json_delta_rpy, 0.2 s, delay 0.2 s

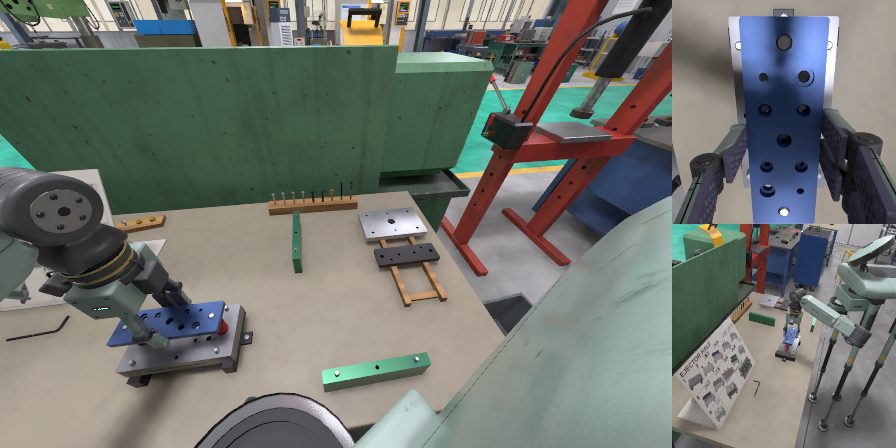R 533 91 124, 0 0 -100, 89 -46 0, 56. Base. Camera 225 -48 504, 61 -42 -67, -57 -82 0

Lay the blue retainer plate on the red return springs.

{"arm": {"position": {"x": 0.2, "y": -1.1, "z": -11.4}, "grip": 0.38}}
